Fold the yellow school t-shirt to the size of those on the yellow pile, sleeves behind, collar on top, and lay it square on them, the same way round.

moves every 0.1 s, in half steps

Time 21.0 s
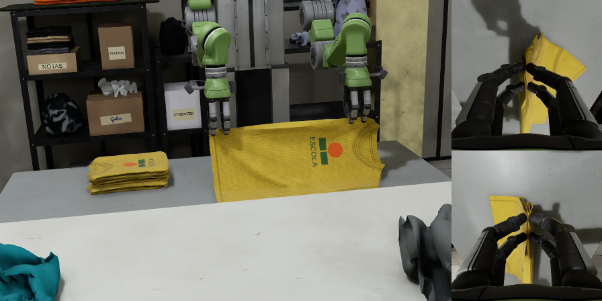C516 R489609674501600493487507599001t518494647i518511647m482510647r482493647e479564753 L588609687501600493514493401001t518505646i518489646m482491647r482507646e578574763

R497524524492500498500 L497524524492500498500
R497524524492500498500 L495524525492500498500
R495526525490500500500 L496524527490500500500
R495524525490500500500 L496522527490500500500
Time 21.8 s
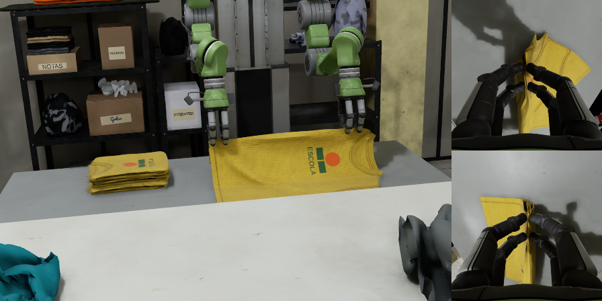C516 R488620683502598480487520597001t518494647i518511647m482510647r482493647e477572771 L587619697503598480514480403001t518505646i518489646m482492646r482508646e575582782

R495520528489500498500 L496520529490500500500
R494520531490500500500 L496520529490500500500
R494520531490500500500 L496520529492500498500
R496520529492500498500 L496520529492500498500
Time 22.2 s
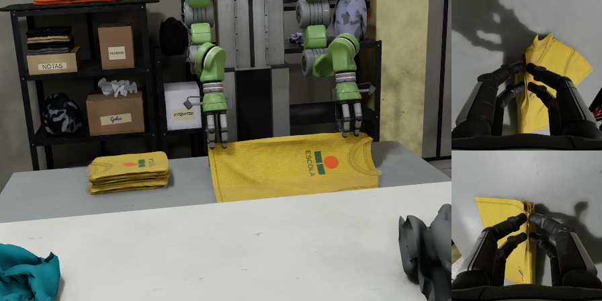C516 R487623688503597474487526596001t518494647i518511647m482510647r482493647e476575782 L586623702503597474513474404000t518505646i518489646m482492646r482508646e574584793

R496520529492500498500 L496520529489500498500
R496520529492500498500 L496520529489500498500
R496520529490500500500 L494520531492500498500
R494520531490500500500 L495520532492500498500
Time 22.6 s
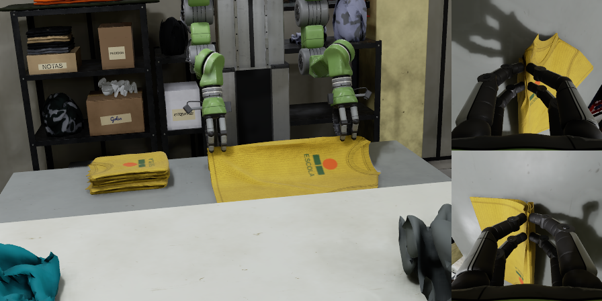C516 R486628695504594468487533594001t518494647i518511647m482510647r482493647e475576792 L585628708505594467513467407000t518506646i518489646m482492646r482508646e573584804

R496520529492500498500 L497520531492500498500
R496520529493500497500 L496520529493500500500
R494520531493500500500 L496520529493500500500
R495520528493500500500 L498520528492500498500
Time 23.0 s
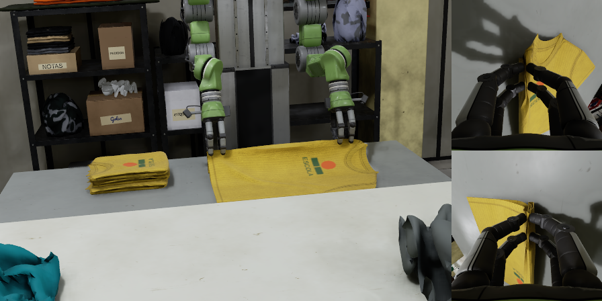C516 R485633701505593462487538592001t518494647i518511647m482510647r482493647e474575801 L585633714505592462513462409000t518506646i518489646m482492646r482508646e571583814

R496522529492500498500 L496520529493500497500
R496520529492500498500 L496520529494500499500
R496518529494500499500 L496520529493500500500
R496518529494500499500 L496520529492500498500
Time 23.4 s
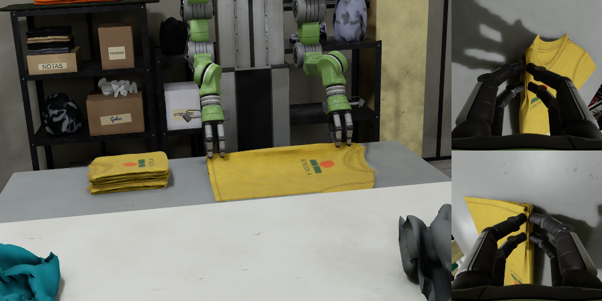C516 R485637707506591458488542590001t518494647i518511646m482510646r482493647e473574809 L584637720506591458513457410000t518506646i518489646m482492646r482508646e570581823

R496520529492500498500 L496518529492500498500
R496520529492500498500 L496518529493500500500
R496516527493500500500 L496518527494500499500
R495514525494500499500 L497516524494500499500
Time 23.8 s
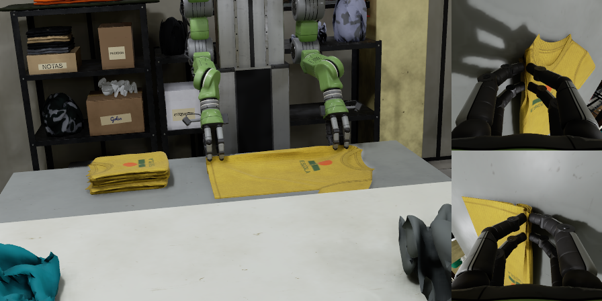C516 R484641713506588453488547587001t518494647i518511646m482510646r482493647e472572817 L583641726506588453512453413000t518506646i518489646m482492646r482508646e569578831

R496514519494500499500 L496512519494500499500
R497512517e499506523 L499510516e500492514
R499508513497500499500e498516518 L498508511497500499500e500494507
R500504507497500499500e499514513 L498506508e499494506
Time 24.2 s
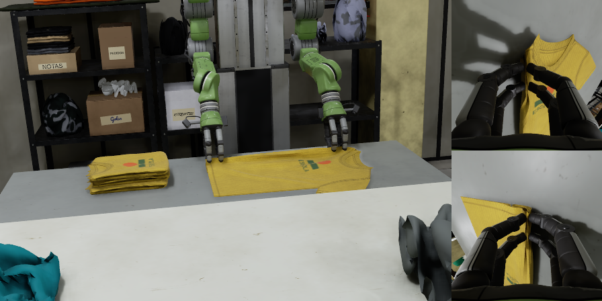C516 R483643716507587451488549586001t518494647i518511646m482510646r482493647e472573822 L583643729507587451512451414000t518506646i518489646m482492646r482508646e569576835

R499502503e500506507 L499504506497500499500e498494508
Le498496504
hold
hold
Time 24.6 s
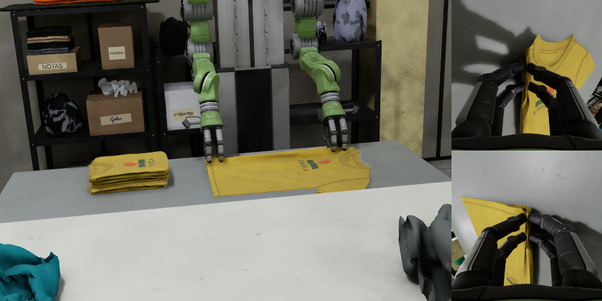C516 R483644717507587450488550586001t518494647i518511646m482510646r482493647e472574823 L582644730507586450512450414000t518506646i518489645m482492646r482508646e568575836

hold
hold
R499502498 L502500499
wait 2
L499500498
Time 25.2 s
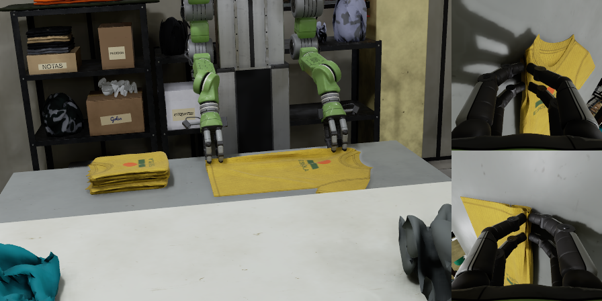C516 R483644716507587450488550586001t518494647i518511646m482510646r482493647e472574822 L583644730507586450512450415000t518506646i518489645m482492646r482508646e568575836

hold
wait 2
R500498500m500454464
Rt500526483i500462474m500462474r500536473 L501498502t500477484i500536476m500536474r500464474
R499498503t500502495i500489492m500489492r500509492 Lt500500496i500510494m500509493r500491493
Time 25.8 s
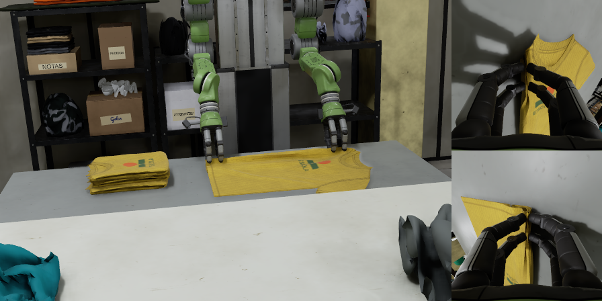C516 R483644716507587450488550586001t518493647i518511646m482510646r482493647e472574822 L583644730507586450512450415000t518506646i518489645m482492646r482508646e568575836

R499498503t500479500i500516500m500516500r500482500 L499498503503500501500t500521501i500484501m500482500r500518500
R499498503t500475500i500523501m500523501r500476500 L499498503t500525502i500477502m500476501r500525501
R499498503502500499500t500475501i500526502m500526502r500473501 L499496503t500523501i500474502m500474501r500527501
Rt500491500i500513501m500513501r500486501 L501498502500502500500t500509500i500488501m500487501r500513501
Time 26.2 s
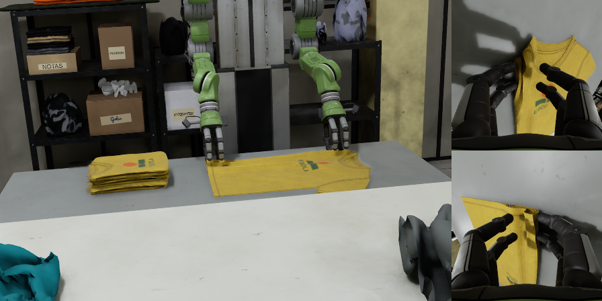C516 R483643717507587451488550586044t518468646i518529646m482529647r482471646e472574823 L582643730507587451512451414043t518531647i518471647m482471646r482529647e568575836

R500498500t500499500i500503500m500503500r500496500 L501498502m500496500r500503500
R498498501501500502500t500503500r500501500 L499498503t500499500i500501500m500501500
R499496503r500502500
L498498501503500501500m500501500
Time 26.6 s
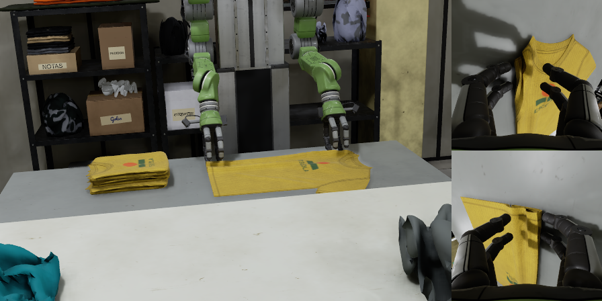C516 R483643717507587451488549586048t518468646i518532647m482532647r482467646e472573823 L582643731506587451512451414049t518532647i518468647m482468646r482532647e568575837

R501498502
R500498500 L500496500
R499498503502502499500 L499496503
R499496506504502499500 L500496507503500501500
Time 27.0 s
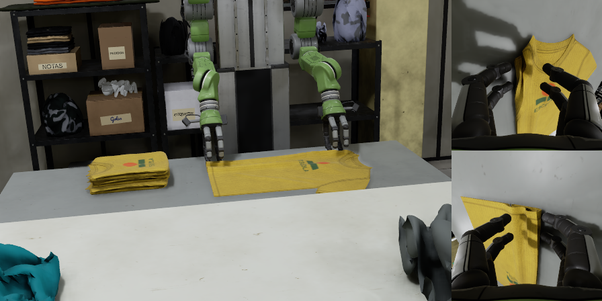C516 R483642718507587452489549587048t518468646i518532647m482532647r482468647e472573823 L582642731506588452512452413048t518532647i518468647m482468646r482532647e568575836

R498492511506500501500 L499494513506500501500
R497488517508500502500 L499490516510500500500
R496486519513500501500 L498486518513500501500
R499484516516500501500 L497482514514500503500
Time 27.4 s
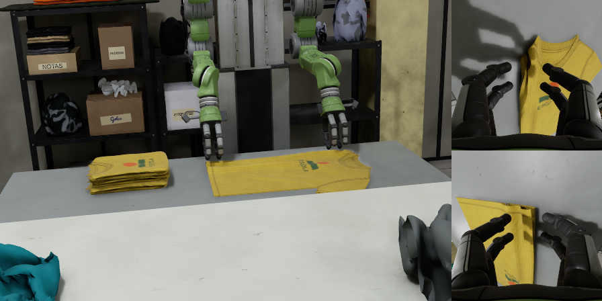C516 R482640721506590457489543590048t518468646i518532647m482532647r482468647e472573824 L582640735506590458512457410048t518532647i518468647m482468646r482532647e568575837

R498480508517500503500 L498480508517500503500
R500474500519500504500 L500476500518500502500
R501472494519500504500 L501472494521500503500
R502470492521500503500e500506476 L502470492521500503500e507526449
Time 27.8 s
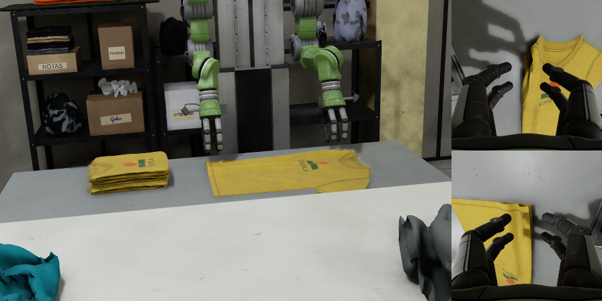C516 R482636722504594468488533594048t518468646i518532647m482532647r482468647e472574818 L582636736504594468512467406048t518532647i518468647m482468646r482532647e569577831

R502470489521500503500e504522446 L500470490521500503500e505516468
R501474487521500503500 L502474489521500503500e509518443
R501476484518500502500 L503476486519500504500e509518438
R501482484517500503500 L503480483517500503500e508518441
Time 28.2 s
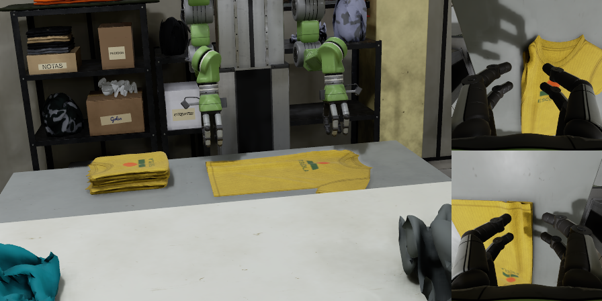C516 R482630720503598483487518598048t518468646i518532647m482532647r482468647e473578807 L582630734502599483513483402048t518532646i518468647m482468646r482532647e570581820

R504482481514500503500 L502482482514500503500e508510444
R506484477514500503500 L503486476513500501500e509510443
R505486475513500501500 L504486473513500501500
R504488471513500501500 L502488472513500501500
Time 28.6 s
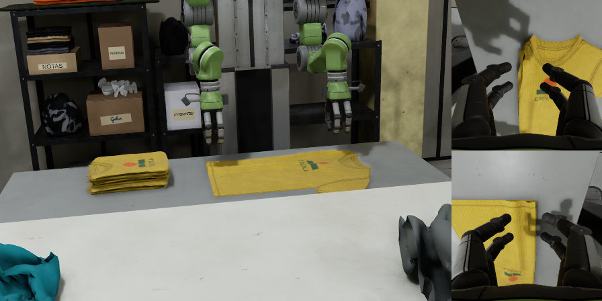C516 R483627716501600493487507599048t518468646i518532647m482532647r482468647e474579796 L583627729501600493513493401048t518532647i518468647m482468646r482532647e572583808

R502490472511500502500 L502490472511500502500
R503492476508500502500 L503494476508500502500
R503496486506500501500 L504496485506500501500
R501498494 L501496494503500501500
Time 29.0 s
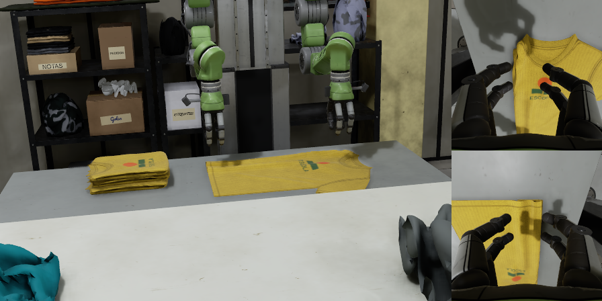C516 R484625711500600500487501599048t518468646i518532647m482532647r482468647e475578786 L583625724500600499513499401048t518532647i518468647m482468646r482532647e573583798

R500498500
hold
hold
L500500500
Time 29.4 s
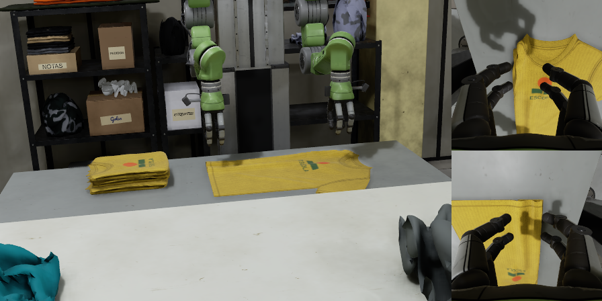C516 R484625711500600500487500599048t518468646i518532647m482532647r482468647e475578786 L583625724500600500513500401048t518532646i518468647m482468646r482532647e573583798

hold
R501500497 L502500496
R502500489 L502500489
R503500476 L503500476
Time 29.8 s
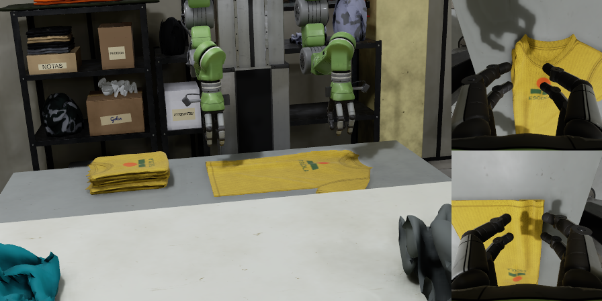C516 R484625709500600500487500599048t518468646i518532647m482532647r482468647e476578785 L584625723500600500513500401048t518532647i518468647m482468646r482532647e574583796

R505500465 L505500465
R508504456 L506504455
R508506448500498500500 L507506449
R509508446 L507508447500500500500
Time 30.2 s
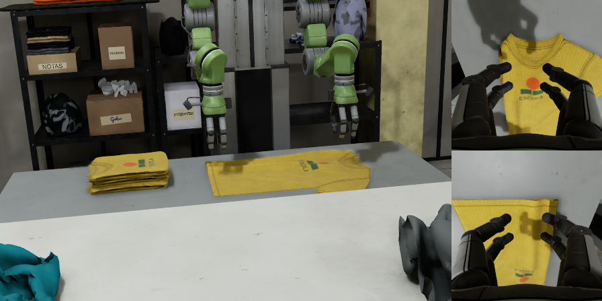C516 R485626700500600500487500599048t518468646i518532647m482532647r482468647e477578775 L585626714500600500513500401048t518532647i518468647m482468646r482532647e575583787

R508508448 L507510447
R507512454 L506512452
R508514456 L506514455
R507514457 L505514458
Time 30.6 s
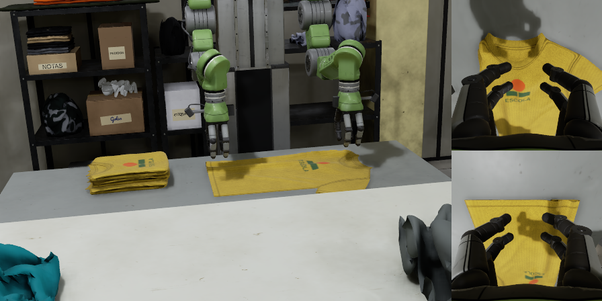C516 R487629689500600500486500599048t518468646i518532647m482532647r482468647e478578765 L586629702500600501513501401048t518532646i518468647m482468646r482532647e576582777

R506514459 L506516459
R506518462 L506518462
R505522465500500500500 L507522464
R505528468 L505528468
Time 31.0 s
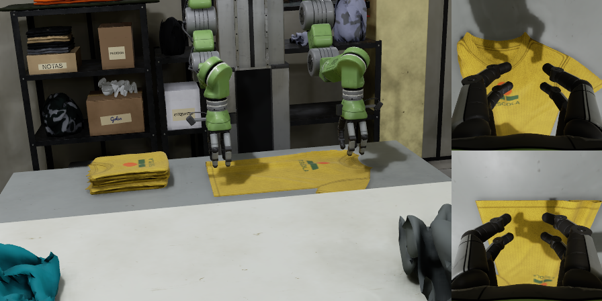C516 R488633681500600501486499599048t518468646i518532647m482532647r482468647e479577757 L587634694500600501513501401048t518532647i518468647m482468646r482532647e577580770

R506534469 L504534471
R504538473 L504536473
R504538478 L504538478
R501532484 L503532483
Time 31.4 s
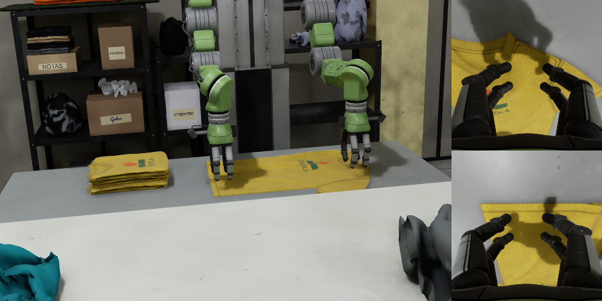C516 R489642674500600501486499599048t518468646i518532647m482532647r482468647e480576751 L588642688500600501513501401048t518532647i518468647m482468646r482532647e578579764

R502524489 L500524490
R501514494 L499514496
hold
hold
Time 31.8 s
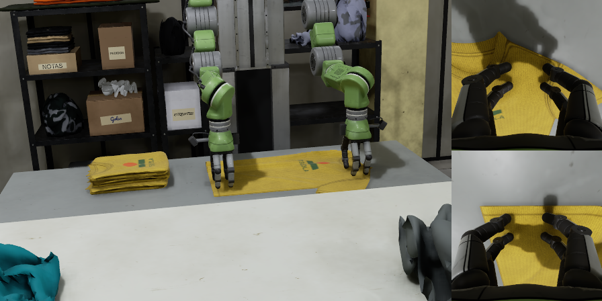C516 R490645672500600501486499599048t518468646i518532647m482532647r482468647e480576749 L588645686500600500513500401048t518532647i518468647m482468646r482532647e578578762

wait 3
R499498503
L499498503
hold
hold
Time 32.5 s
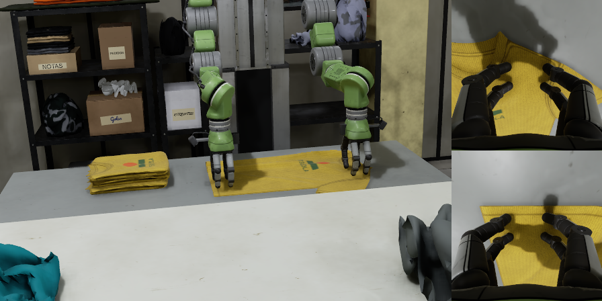C516 R490645673500600500486500599048t518468646i518532647m482532647r482468647e480576749 L588645686500600500513500401048t518532646i518468647m482468646r482532647e578578763

hold
hold
R498502501 L501502502
R498508501 L501508502
R498512501 L501512502
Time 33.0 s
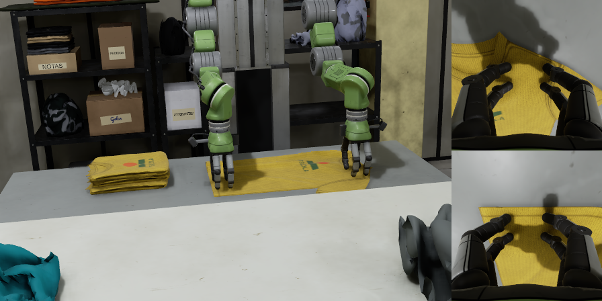C516 R489647673500600500486500599048t518468646i518532647m482532647r482468647e480576749 L588647686500600500513500401048t518532647i518468647m482468646r482532647e578578762

R498512501 L501514502
R499510503 L501510502
R499508503 L499510503
R499506503 L499508503
